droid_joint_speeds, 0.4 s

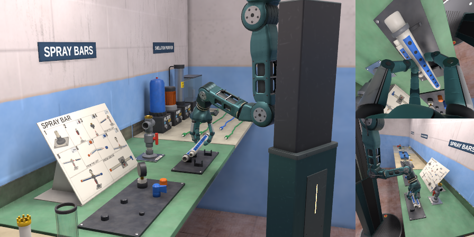R joints -11 -12 122 -22 -73 -141, 383 23 90, 9 6 -99, -89 46 -5, 11, tips 0 -6 146, 27 16 152, -5 3 150. Torso joints 844. Base. Camera -782 1040 504, 77 -60 -20, -62 -79 -1

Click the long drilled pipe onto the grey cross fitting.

[-0.60, 0.04, 0.03, -0.34, 0.14, 0.82, 0.74, 0.000, 0.012, -0.014, -0.015, -0.009, -0.021, 0.010, -0.006, -0.025, 0.000, 0.000, 0.000, 0.000]
